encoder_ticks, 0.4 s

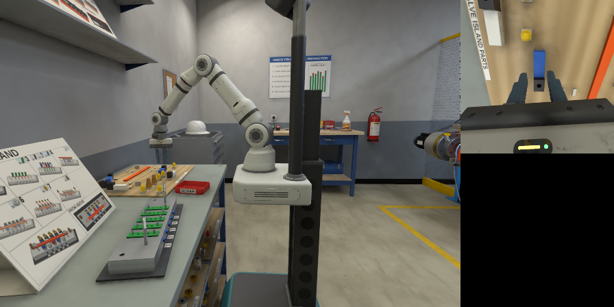R joints 15 33 103 1 44 -114, 575 -140 84, 0 1 -100, 99 14 0, 32. Torso joints 527. Base. Camera 89 1102 347, 9 -98 -18, -100 -9 -2
2224,2429,3220,2058,2546,751,32,527,0,0,2048

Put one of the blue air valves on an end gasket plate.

2223,2445,3212,2049,2537,785,32,527,0,0,2048
